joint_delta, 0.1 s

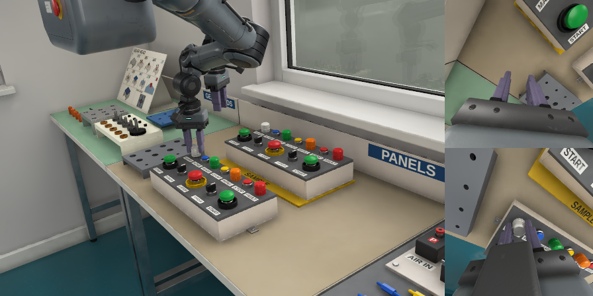R joints 54 -12 -100 74 -78 -33 133, 272 134 91, 0 0 -100, 69 -73 0, 28. L joints 83 44 -115 93 -61 -7 -102, 467 282 154, 0 0 -100, -87 -50 0, 34. Torso joints 589. Base. Camera -312 -1019 601, 47 80 -37, 84 -54 -10

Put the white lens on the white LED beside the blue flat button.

R472506532490484466698515 L499500500499501500500500 B500500500
